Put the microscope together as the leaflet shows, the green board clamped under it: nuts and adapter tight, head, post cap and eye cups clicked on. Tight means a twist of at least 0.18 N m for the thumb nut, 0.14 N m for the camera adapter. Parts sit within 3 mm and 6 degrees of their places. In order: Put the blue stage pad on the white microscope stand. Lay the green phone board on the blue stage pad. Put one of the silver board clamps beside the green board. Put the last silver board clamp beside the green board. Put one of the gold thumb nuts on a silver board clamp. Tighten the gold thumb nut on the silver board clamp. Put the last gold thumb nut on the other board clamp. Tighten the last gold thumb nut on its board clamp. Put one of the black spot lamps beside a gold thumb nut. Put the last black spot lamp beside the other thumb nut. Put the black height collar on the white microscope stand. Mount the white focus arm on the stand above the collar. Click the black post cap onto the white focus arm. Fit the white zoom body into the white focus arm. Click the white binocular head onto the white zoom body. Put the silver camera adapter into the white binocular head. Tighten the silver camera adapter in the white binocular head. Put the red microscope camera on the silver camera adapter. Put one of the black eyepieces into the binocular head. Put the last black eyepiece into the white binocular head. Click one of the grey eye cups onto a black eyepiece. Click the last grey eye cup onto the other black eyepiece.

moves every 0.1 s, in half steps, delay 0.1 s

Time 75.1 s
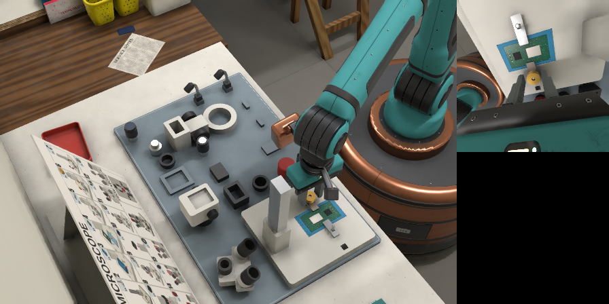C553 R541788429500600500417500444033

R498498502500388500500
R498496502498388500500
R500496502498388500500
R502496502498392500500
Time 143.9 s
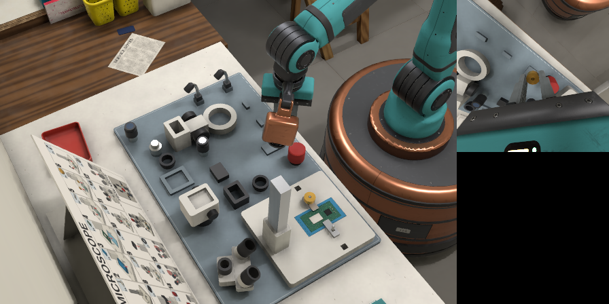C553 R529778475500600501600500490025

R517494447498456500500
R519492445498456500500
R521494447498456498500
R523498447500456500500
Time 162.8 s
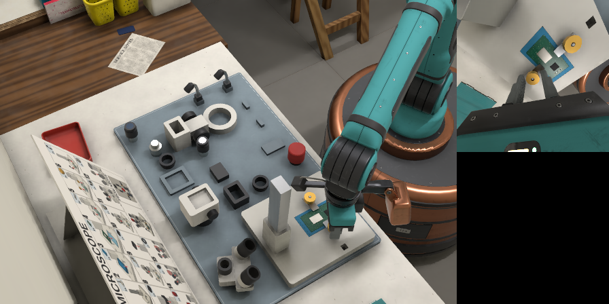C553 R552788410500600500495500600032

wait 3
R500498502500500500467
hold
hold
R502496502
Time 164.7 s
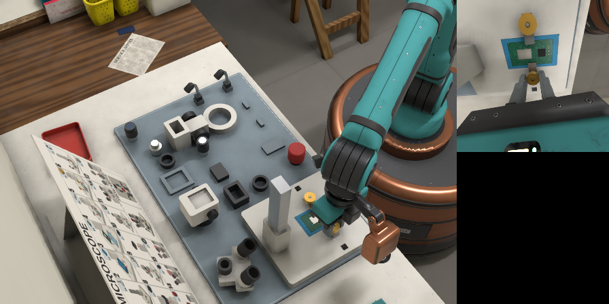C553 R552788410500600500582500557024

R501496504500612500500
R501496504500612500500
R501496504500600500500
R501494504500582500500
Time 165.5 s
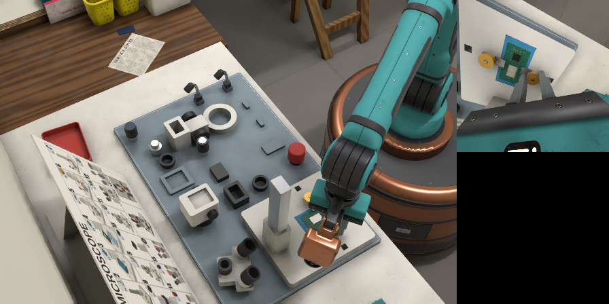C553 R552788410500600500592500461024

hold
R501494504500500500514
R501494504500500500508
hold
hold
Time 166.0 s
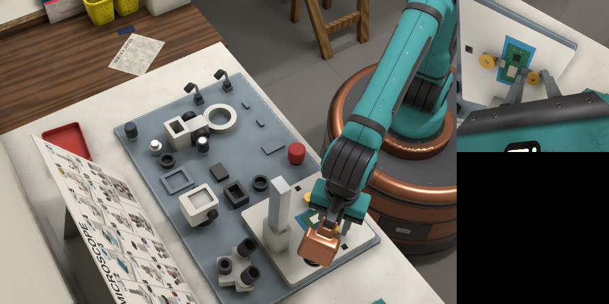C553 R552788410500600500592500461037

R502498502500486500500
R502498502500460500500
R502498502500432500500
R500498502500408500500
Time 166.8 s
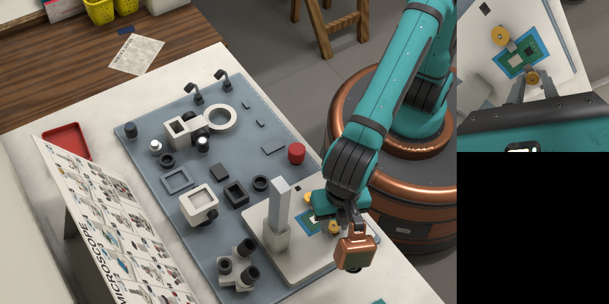C553 R552788410500600501596500527032

R500496502500390498500
R500498502500390498500
R501498504500390500500
R500498502500390500500
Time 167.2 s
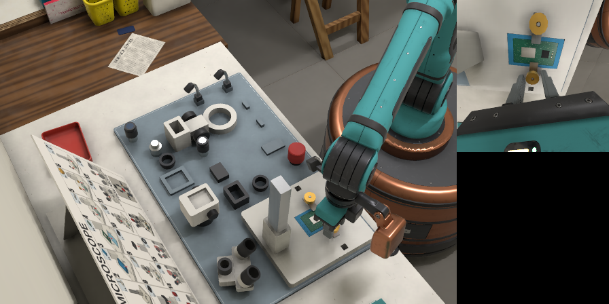C553 R552788410500600500558500582032

R500496502500400500500
R500496502500418500500
R501496504500446500500
R501496504500472500500
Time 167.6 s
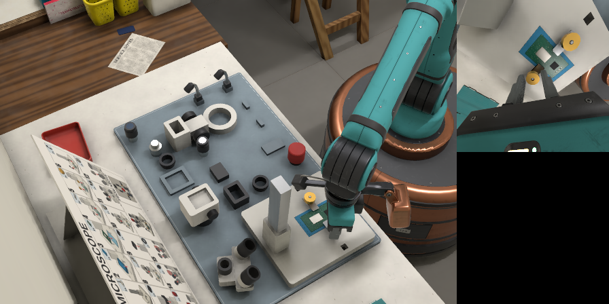C553 R552788410500600500500500600032

hold
R500498502
hold
hold
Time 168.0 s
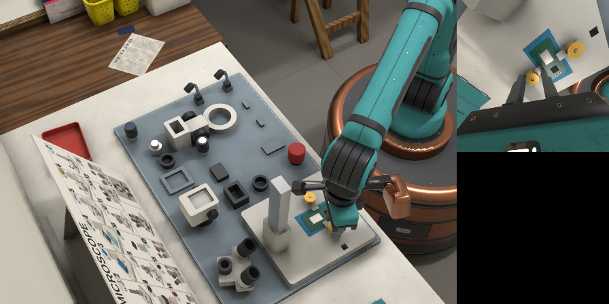C553 R552788410500600500487500599032

R500498502500500500467
hold
hold
hold
R500496502500514500500
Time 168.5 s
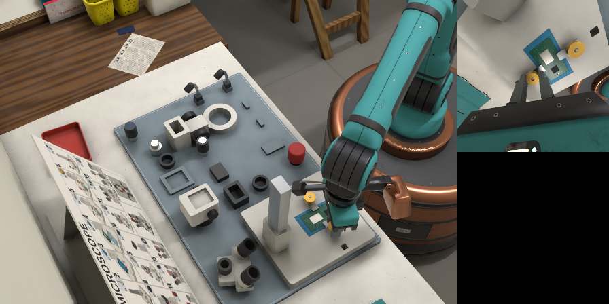C553 R552788410500600500487500599023

R500498502500540500500
R500498502500568500500
R500498502500592500500
R500498502500604500500
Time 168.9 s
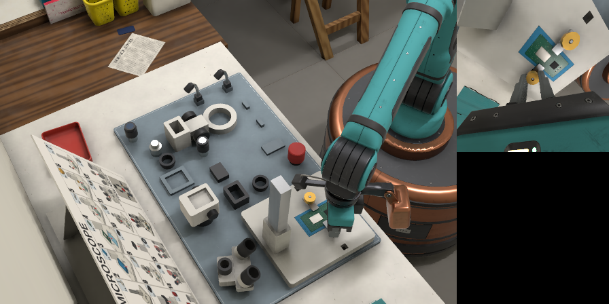C553 R552788410500600500514500599023

R500498502500608500500
R501498504500610500500
R501496504500610500500
R501496504500610500500
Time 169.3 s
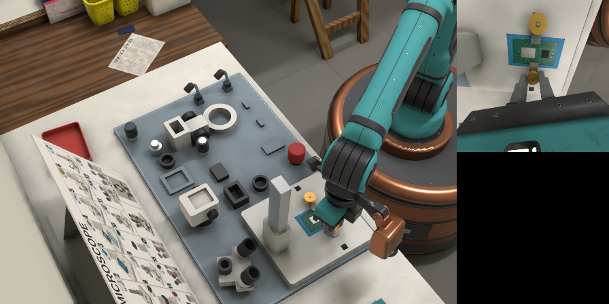C553 R552788410500600500572500569023

R501496504500610500500
R501496504500610500500
R501496504500610500500
R501496504500600500500
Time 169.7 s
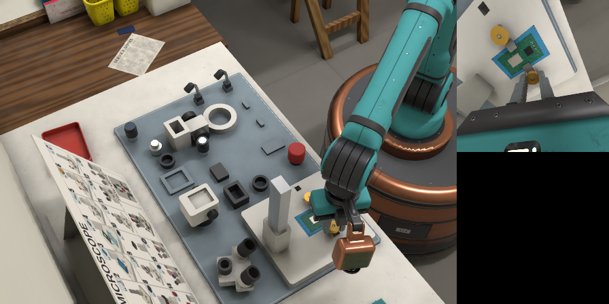C553 R552788410500600500600500509023

R501496504500582500500
R501496504500556500500
hold
R501496504500510500500
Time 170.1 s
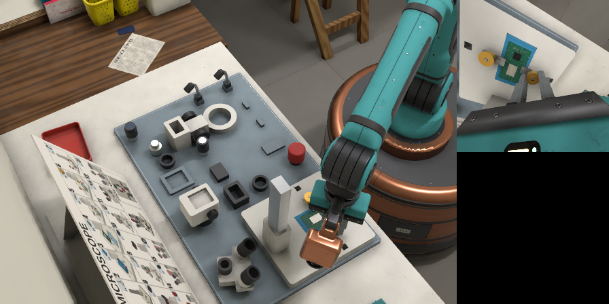C553 R552788410500600500593500463023

hold
hold
R501496504500500500515
R501496504500500500510
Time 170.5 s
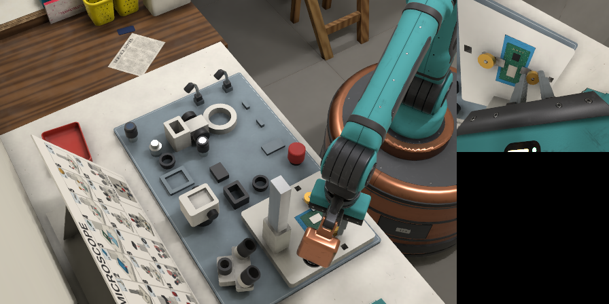C553 R552788410500600500592500461025

hold
hold
R500496502500494500500
R502498502500472500500
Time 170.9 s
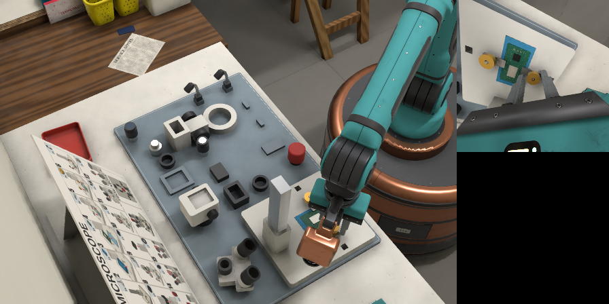C553 R552788410500600500592500461033

R502498502500446500500
R502498502500418500500
R500498502500402500500
R500496502500392500500
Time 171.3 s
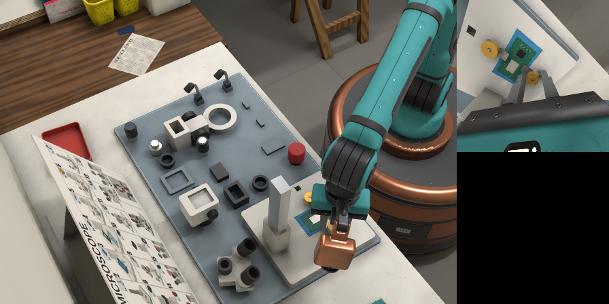C553 R552788410500600501600500494033

R500496502500390500500
R500496502500390500500
R500496502500390500500
R500498502500390500500
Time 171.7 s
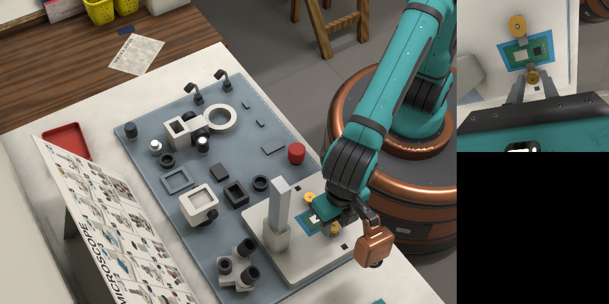C553 R552788410499600500582500558033

R501496504500390500500
R501498504500390498500
R500496502500394498500
R500498500500408500500
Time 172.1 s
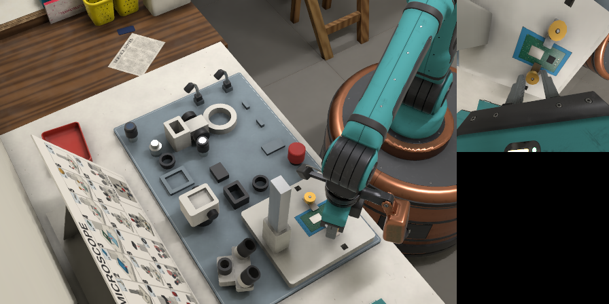C553 R552788410500600500528500596033

R500498500500430500500
R502498502500458500500
hold
R500496502
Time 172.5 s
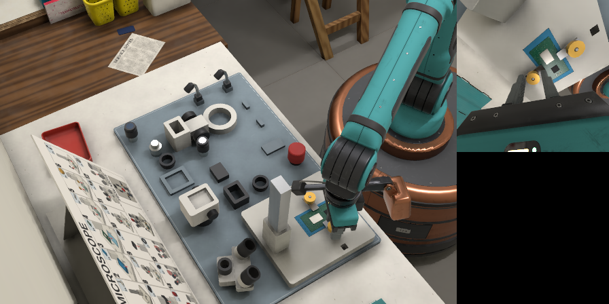C553 R552788410500600500488500599033

hold
hold
R500498502500502500467
hold
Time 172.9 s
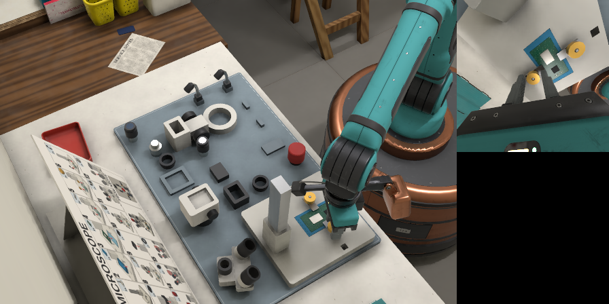C553 R552788410500600500487500599033

R500498502500500500500
hold
R500498502500504500500
R502498502500526500500
R502498502500554500500
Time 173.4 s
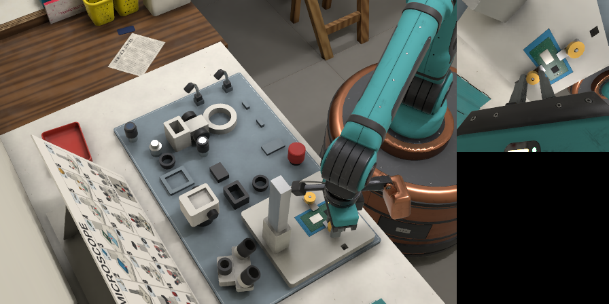C553 R552788410500600500488500599024

R502498502500582500500
R502498502500598500500
R500498502500608500500
R501498504500610500500
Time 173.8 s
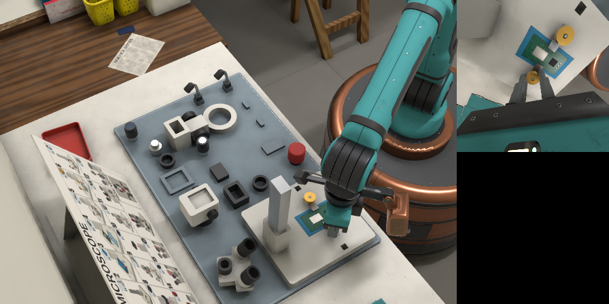C553 R552788410500600500529500596024

R500498502500612500500
R500498502500610500500
R500498502500610500500
R500500502500610500500
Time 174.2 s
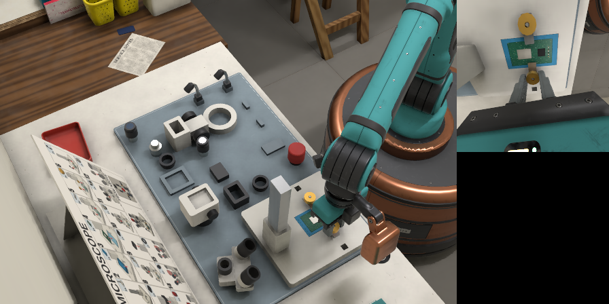C553 R552788410500600501583500556024

R500498502500610500500
R500498502500606500500
R500498502500590502500
R500498502500570502500
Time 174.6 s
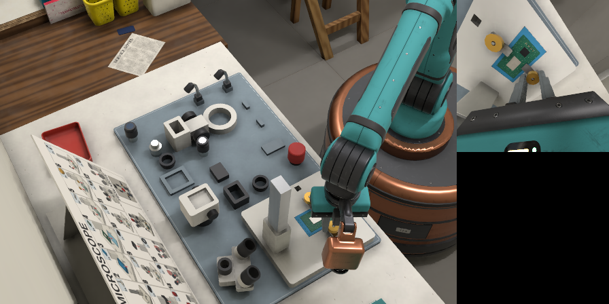C553 R552788410500600501600500493024

R500498502500542502500
hold
hold
hold
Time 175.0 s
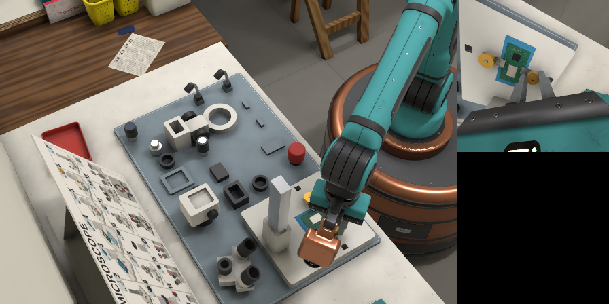C553 R552788410500600501592500461024

R500498502500500500514
R500498502500500500508
R501498504498496500500
R501496504498474500500
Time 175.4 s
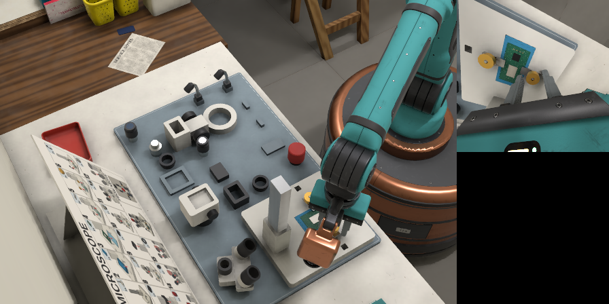C553 R552788410500600501592500461032

R501496504500446500500
R500496502500418500500
R500496500500402500500
R502496500500394500500
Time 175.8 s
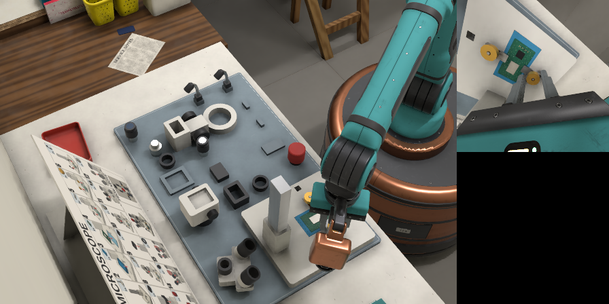C553 R552788410500600501599500487032

R502496502500390500500
R502496502500390500500
R500496502500390500500
R500496502500390500500
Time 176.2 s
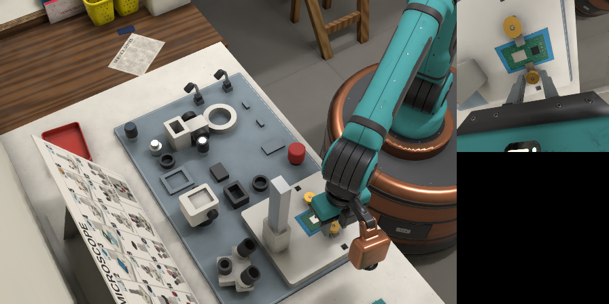C553 R552788410500600501586500550032

R500498502500390500500
R500498502500390498500
R501498504500394498500
R501498504500408500500
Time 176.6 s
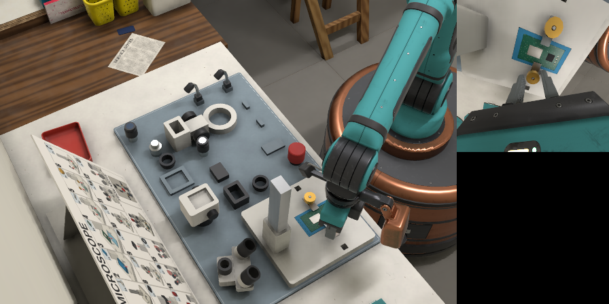C553 R552788410499600500536500593032

R501496504500430500500
R502496502500458500500
hold
hold
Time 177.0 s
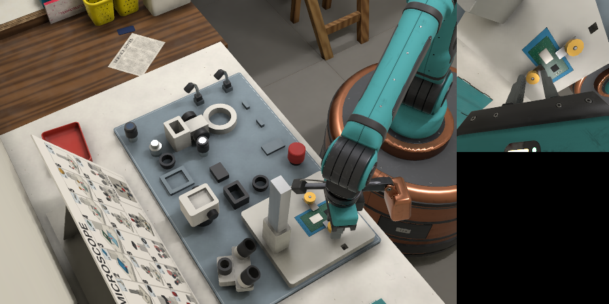C553 R552788410500600500489500599032

hold
R501498504500500500467
hold
hold
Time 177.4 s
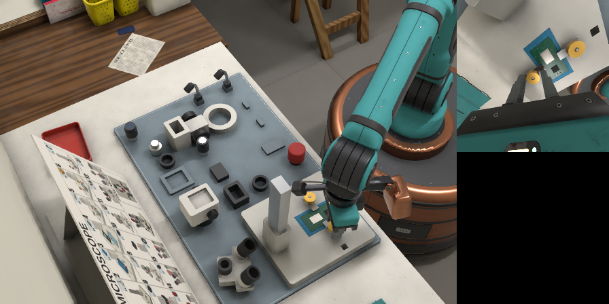C553 R552788410500600500487500599026

hold
R500498502500506500500
R500498502500528500500
R500498502500554500500
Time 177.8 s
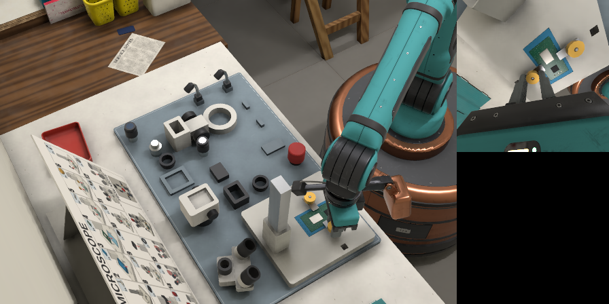C553 R552788410500600500489500599024

R500498502500582500500
R500498502500598500500
R500498502500606500500
R500498502500608500500
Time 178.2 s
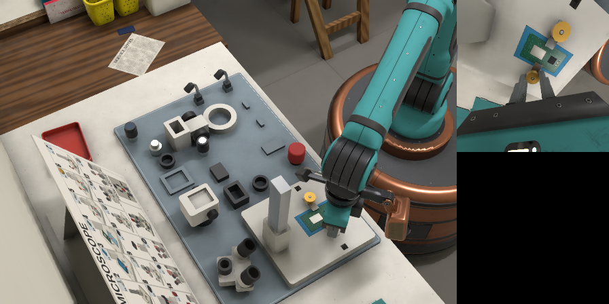C553 R552788410500600500537500593024

R500498502500610500500
R500496502500610500500
R500498502500610500500
R501498504500610500500
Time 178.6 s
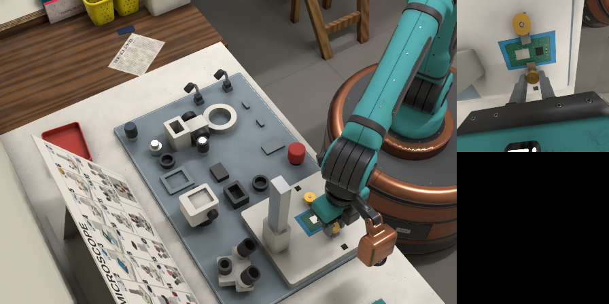C553 R552788410500600500587500549024

R501498504500610500500
R501498504500608500500
R501498504500592500500
R501498504500570500500
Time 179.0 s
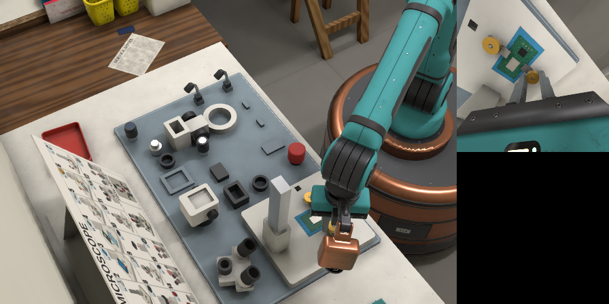C553 R552788410500600500599500485024

R501498504500540500500
R501498504500518500500
hold
hold
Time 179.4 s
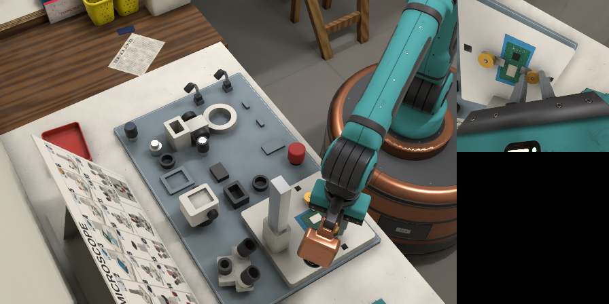C553 R552788410500600500592500461024

hold
R501498504500500500515
R501498504500500500508
hold
R502496502
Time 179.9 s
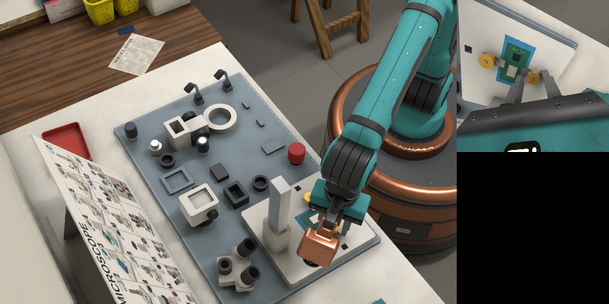C553 R552788410500600500592500461032

R502496502500484500500
R502496502500460500500
R500496502500430500500
R500496502500410500500
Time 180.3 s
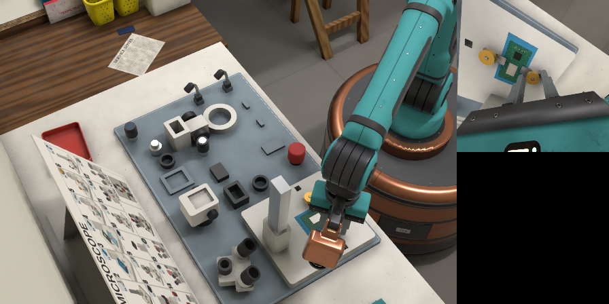C553 R552788410500600500596500474032

R500496502500396500500
R500498502500392500500
R500498502500390500500
R501498504500390500500
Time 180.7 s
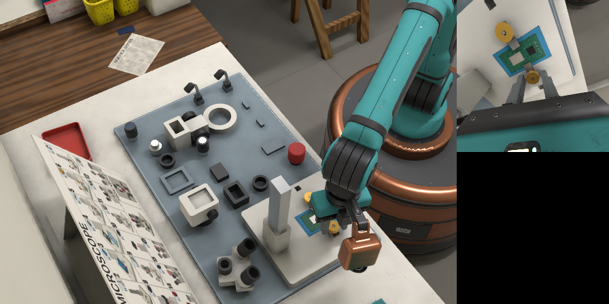C553 R552788410500600500594500535032

R501498504500390500500
R501498504500390500500
R500498502500390498500
R500496502500390498500
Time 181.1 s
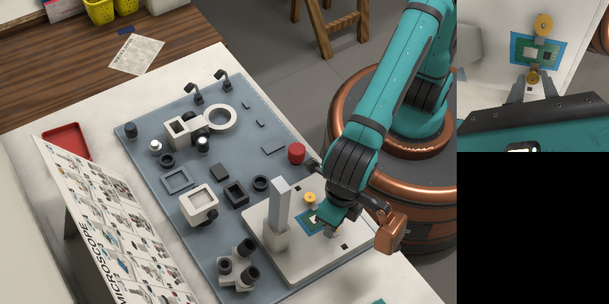C553 R552788410499600500551500586032

R500496502500400500500
R501496504500418500500
R501496504500444500500
hold
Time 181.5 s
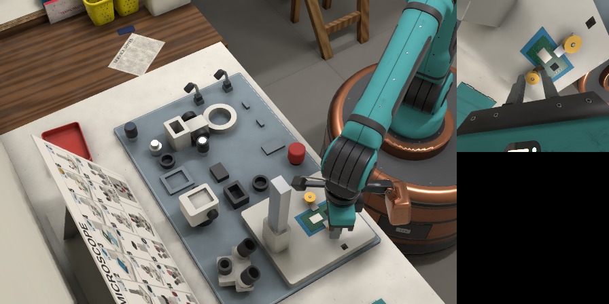C553 R552788410500600500495500600032

R500498502500490500500
hold
hold
R500496502
R500496502500500500467
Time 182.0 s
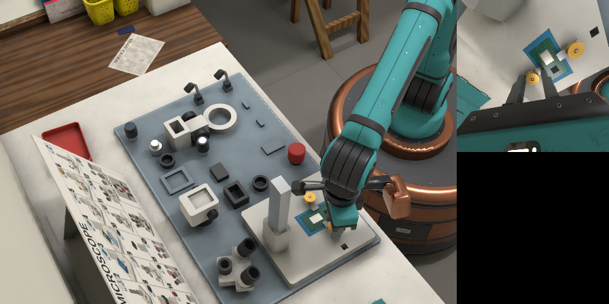C553 R552788410500600500487500599032

hold
hold
hold
R501498504500516500500
